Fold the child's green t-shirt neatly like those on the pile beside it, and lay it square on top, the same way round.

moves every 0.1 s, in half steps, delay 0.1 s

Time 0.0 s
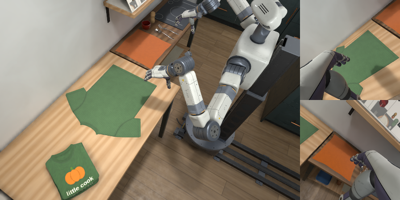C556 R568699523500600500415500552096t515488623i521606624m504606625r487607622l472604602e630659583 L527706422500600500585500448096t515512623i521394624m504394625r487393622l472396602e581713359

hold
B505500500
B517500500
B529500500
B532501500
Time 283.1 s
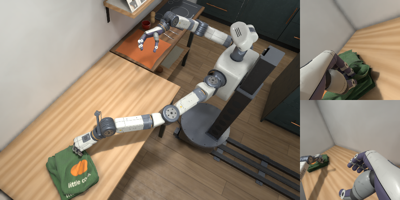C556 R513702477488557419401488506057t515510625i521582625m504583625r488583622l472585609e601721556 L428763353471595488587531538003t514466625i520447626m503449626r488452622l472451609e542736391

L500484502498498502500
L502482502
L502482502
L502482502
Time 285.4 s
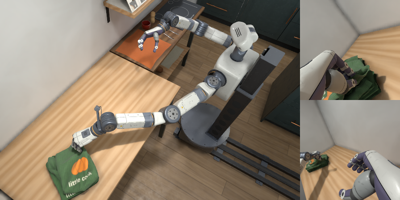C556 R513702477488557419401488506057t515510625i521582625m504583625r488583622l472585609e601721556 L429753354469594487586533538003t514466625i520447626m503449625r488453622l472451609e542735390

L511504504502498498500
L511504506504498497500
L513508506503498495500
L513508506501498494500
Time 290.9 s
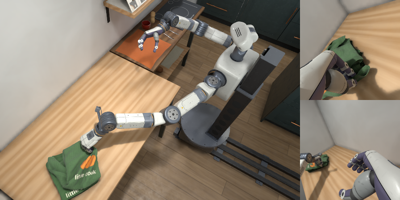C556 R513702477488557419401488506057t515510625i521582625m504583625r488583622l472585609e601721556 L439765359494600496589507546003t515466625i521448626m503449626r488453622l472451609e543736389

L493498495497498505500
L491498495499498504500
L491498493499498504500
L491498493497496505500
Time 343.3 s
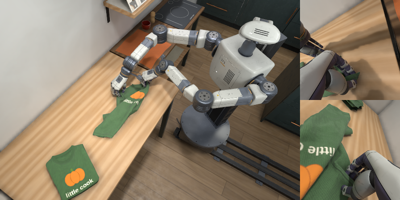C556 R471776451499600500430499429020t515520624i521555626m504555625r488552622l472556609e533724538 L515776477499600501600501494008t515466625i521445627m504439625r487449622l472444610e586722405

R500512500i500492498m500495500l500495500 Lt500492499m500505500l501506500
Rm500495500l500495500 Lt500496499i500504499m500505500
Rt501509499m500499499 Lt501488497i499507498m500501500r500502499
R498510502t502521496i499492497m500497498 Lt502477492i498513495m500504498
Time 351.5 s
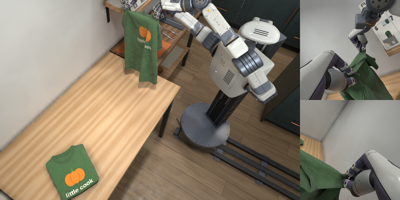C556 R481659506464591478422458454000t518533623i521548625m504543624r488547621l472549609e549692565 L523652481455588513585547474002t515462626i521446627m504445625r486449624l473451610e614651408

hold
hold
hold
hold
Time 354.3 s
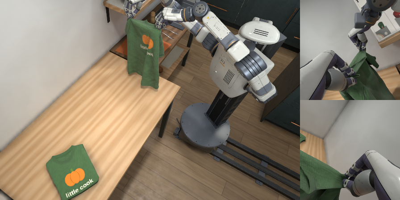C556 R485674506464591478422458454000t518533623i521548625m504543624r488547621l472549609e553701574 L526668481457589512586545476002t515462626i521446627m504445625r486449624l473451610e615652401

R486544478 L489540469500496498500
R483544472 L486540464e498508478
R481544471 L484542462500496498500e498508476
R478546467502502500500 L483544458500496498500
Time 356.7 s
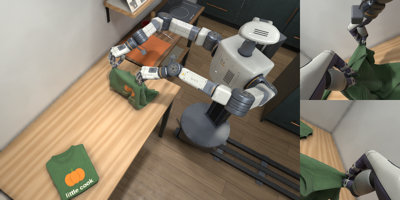C556 R463726461464591480420459457000t518534623i521548625m505543624r488547621l472549609e537712552 L504723434464593508591537482002t515462626i521446627m504445625r486448624l473451610e607678373

R477550461502502500500 L480550451497496496500
R476550464502502500500 L480550451
R476550464 L480550451500494498500
R476550464 L480548453500494498500
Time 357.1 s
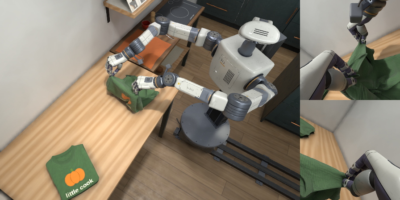C556 R459736452464591481419459458000t518534623i521548625m505543624r488547621l472549609e534715544 L500733426465593507592535482002t515462626i521446627m504445625r486448624l473451610e606684371

R478548465 L480546453
R478548465502502500500 L480548453498496498500e493524495
R476546465502504500500 L482548452497494496500
R476544465 L482544454
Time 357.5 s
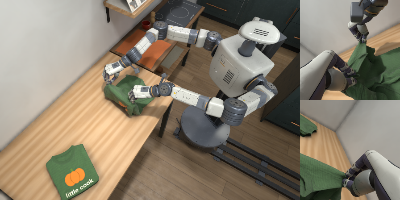C556 R455744444464591481419459458000t518534623i521548625m505543624r488547621l472549609e532718535 L495742418466594507593534484002t515462626i521447627m504445625r486448624l473451610e604689370

R478544467 L482544454
R479544469 L482544454500496498500
R478544467 L482544454
R479540469500502502500 L483540456498496498500
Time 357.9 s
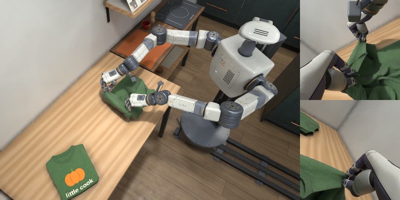C556 R451752436464591482418460459000t518534623i521548625m505543624r488547621l472549609e530722526 L492750410468594506593533485002t515462626i521447627m504445625r486448624l473451610e603696369

R481538469 L485540456497496496500
R481538471 L485538458
R481536471502502500500 L485538458498494498500
R482534475 L485536458
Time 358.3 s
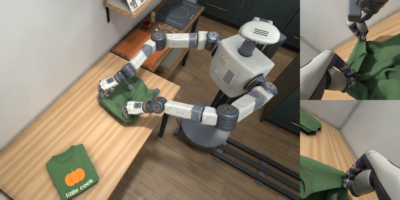C556 R448759429464591482418459459000t518534623i521548625m505543624r488547621l472549609e530725517 L488758403469595506594532486002t515462626i521447627m504445625r486448624l473451610e601702369

R482534475 L487534460500496498500
R482532477502502502500 L487532462500496498500
R484530476 L487530462
R484528478 L488528464498496498500
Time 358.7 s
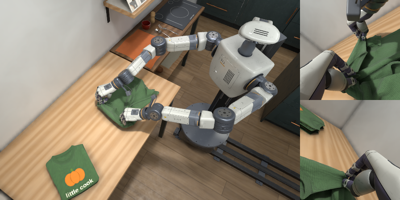C556 R445765423464591482418460460000t518534623i521548625m505543624r488547621l472549609e531727508 L485764396469595505594531487002t515462626i521447627m504445625r486448624l473451610e600709369

R485528480 L490528465
R485526482 L490528467
R485526482 L490526467500496498500
R485524484 L491524469
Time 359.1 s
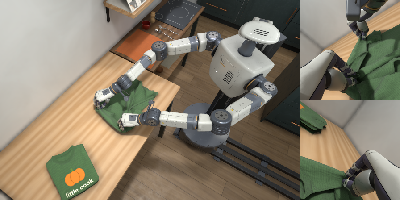C556 R443769418464591482418459460000t518534623i521548625m505543624r488547621l472549609e532728501 L483768391470595505594531487002t515462626i521447627m504445625r486448624l473451610e599714370

R487522486 L493522471498496498500
L496516478
hold
hold
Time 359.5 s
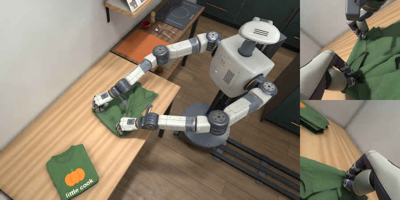C556 R441772414463591482418459460000t518534623i521548625m505543624r488547621l472549609e534729494 L481772387470595504595530488002t515462626i521447627m504445625r486448624l473451610e598719372

R495506507
R495506507502502500500
hold
hold
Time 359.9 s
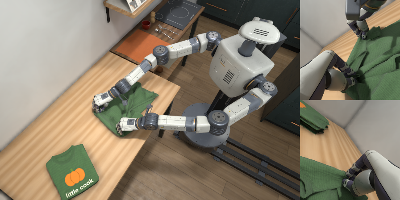C556 R441772414464591483418460460000t518534623i521548625m505543624r488547621l472549609e534729494 L481772387470595504595530488002t515462626i521447627m504445625r486448624l473451610e598719372

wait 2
R497506505t500525490i498485493m500497498r500502501l500502500 L501504494t504468485i498521491m500506497r502507496l499499500
R499506504t499513496i500498499m499509501r499511502l498507501 L499504494t502484493i499507497m500497499r501496499l498493501
Rt497494500i500517501m499522502r499522501l500518501 L497504494t501508499i500489500m500486500r501487499l498479501
R499504504t496484501i500525501m500532504r499522500l501526500 L499504494500498498500t500520500i500480499r500482499l500474500
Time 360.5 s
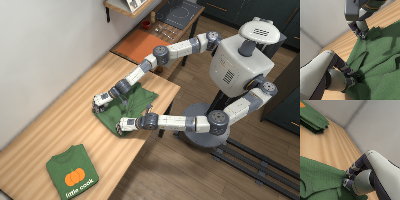C556 R441772414463591483418460460000t519536623i522551626m504548624r487553623l471553610e534729494 L481772387470595504595530488003t514462625i521445627m504442625r486443624l471447610e598719372

Rt496480502i499521500m500522501r501514499 L499504496t501523499i500479498m500486500r501487498l501484499
R502500498500500500500t498488501i499513499m501512499r501509499l501510499 L498502498t500515500i500486499m500491501r501492498l502493499
R501498496m500503498r501506499l500504499 Lt500505499i500495499r501494499l501496499
R499498496t500497500r500504500 L500500498t500499500m500498500
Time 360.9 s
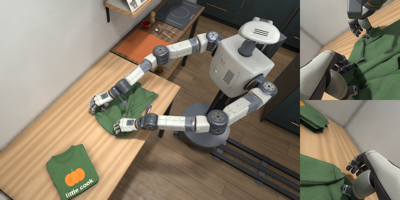C556 R441773415463591483418460460038t515520624i521573626m504574626r487572622l472576610e534729494 L481772386471596504595529489041t515482624i521425625m504427625r487428622l472426610e598719373

R498498498 L500500498t500499500i500501500
R500498498 L499498496
R499496496 L498498498
hold
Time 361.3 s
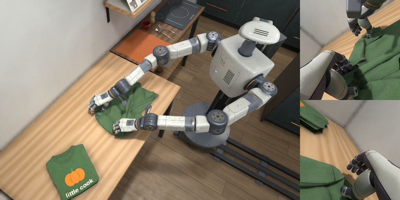C556 R441772414463592483418460460042t515518624i521575625m504575625r487576622l472578609e534729493 L480772386471596504595529489042t515482624i521425625m504425625r488424622l472423609e598719373

hold
Rt500501500 L500500498
hold
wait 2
R498482498 L498488498500502498500
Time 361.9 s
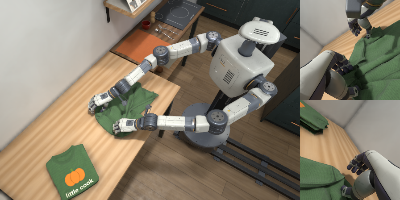C556 R441772414463592483418460460042t515518624i521575625m504575625r487576622l472578609e534729493 L480771386471596504595529489042t515482624i521425625m504425625r488424622l472423609e598719373

R497466496501500496500 L498476498
R497452494503500493500 L498466498500504498500
R497450494503500493500 L499464496499506496500e495480507
R497446496503502493500 L497460496497506496500
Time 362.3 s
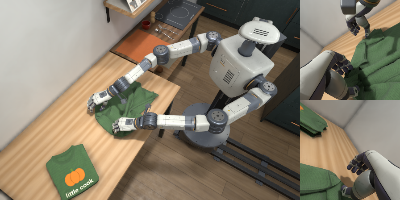C556 R440766413466593484417462460042t515518624i521575625m504575625r487576622l472578609e534725491 L480767386472596504595528487042t515482624i521425625m504425625r488424622l472423609e597718374

R500442500503502493500 L498458498497508494500
R501436506503500493500 L500454498499508494500
R502438514505500491500 L502452498499508494500
R506438521505502491500 L504448499497508494500
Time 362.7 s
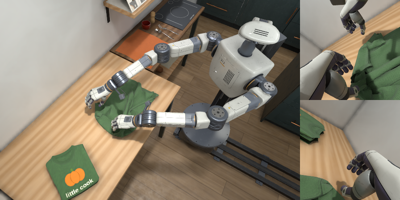C556 R440754413470594486415467460042t515518624i521575625m504575625r487576622l472578609e534719488 L480759385476597504595524482042t515482624i521425625m504425625r488424622l472423609e596714376

R509436527505502491500 L507444503497508494500
R512438536504500489500 L511444504499508494500
R515438544504500489500 L511444506499510494500
R519440552504500489500 L515444506499510494500
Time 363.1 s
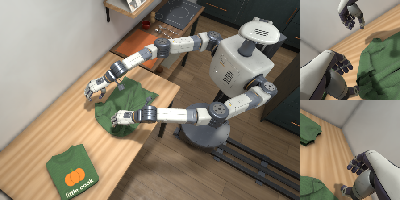C556 R442742419476597489412474459042t515518624i521575625m504575625r487576622l472578609e533711492 L481748385480598504595520476042t515482624i521425625m504425625r488424622l472423609e595709378

R520444558504502489500 L517444507499510494500
R523446563504502489500 L522444509499508492500
R525448567504500489500 L522446511497508492500
R526454571504500489500 L522446512497508494500
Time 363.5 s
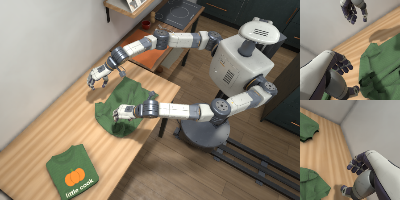C556 R447730430483598492410482460042t515518624i521575625m504575625r487576622l472578609e531705504 L485736386485599504594516470042t515482624i521425625m504425625r488424622l472423609e595703379

R526456571504500489500 L522448511499510494500e509466503
R526460571506500489500 L524450510499510494500e507464503
R526460571505500491500 L524454510499508494500
R526464569505502491500 L524456510499506494500
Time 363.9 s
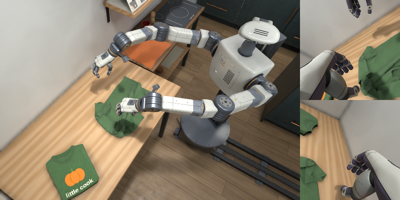C556 R453720447491600496409490459042t515518624i521575625m504575625r487576622l472578609e531701520 L491724389490599503592511462042t515482624i521425625m504425625r488424622l472423609e597694379

R523466565505502491500 L522458511499506494500
R522472559503500491500 L520462511499506496500
R519474554503500493500 L518468509499506496500
R518476548503500493500 L517470507499506496500
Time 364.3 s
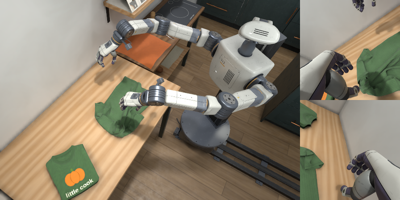C556 R458713460496600498409496460042t515518624i521575625m504575625r487576622l472578609e532698529 L495716391493600503591507459042t515482624i521425625m504425625r488424622l472423609e598690379

R517480540503500493500 L515476506499504496500
R510488525 L509486503
hold
L500500500500502500500
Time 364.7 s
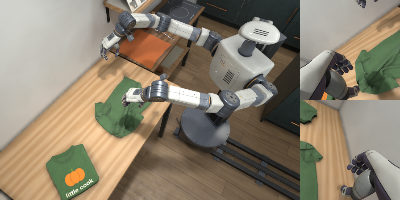C556 R462709467500600500408500460042t515518624i521575625m504575625r487576622l472578609e533697533 L498712392495600503590505456042t515482624i521425625m504425625r488424622l472423609e598688380

hold
hold
R500500502
R501504504t500499500i500501500m500501500r500501500l500501500 L503502508500496500500t500501500i500499500m500499500r500499500l500499500
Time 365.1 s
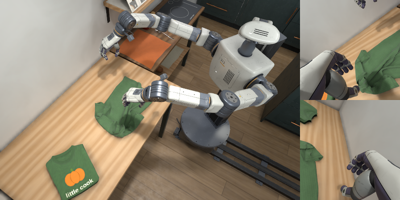C556 R461709467500600500408500460042t515518624i521575625m504575625r487576622l472578609e533697533 L498712392495600503589505456042t515482624i521425625m504425625r488424622l472423609e598688380

R505512505500498500500 L513504520500492498500
R508520509500496500500 L524504533500488498500
R512524512500494500500 L532504543500486500500e536476460
R513526514500494500500 L537506549500484500500e537470465
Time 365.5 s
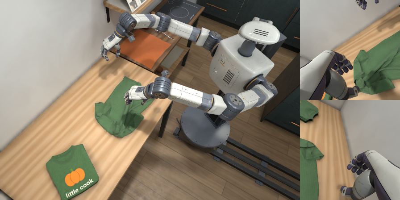C556 R462712468500600500409500458043t515518624i521576625m504576625r487577622l472579609e533699535 L501713397496600502592505461044t515483624i521424625m504424625r488423622l472422609e602687375

R515530516500494500500 L539510554500482498500e536470474
R513534516500494500500 L542514558500482498500e530468483
R515536518500494500500 L543516562500480498500
R517540517500492500500 L543518564500478498500
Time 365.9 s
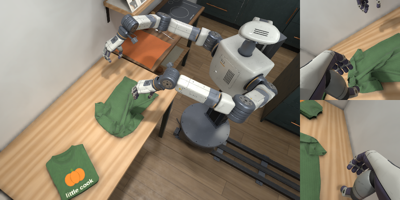C556 R466720472500600500411500454043t515518624i521576625m504576625r487577622l472579609e535704543 L511715410496600501597504475044t515483624i521424625m504424625r488423622l472422609e610679369

R517540519500492500500 L542522568500476498500
R518542521500492498500 L540528568502476498500
R518542521500492498500 L538536569502476498500e505462528
R517542519500490500500 L535544565500476498500
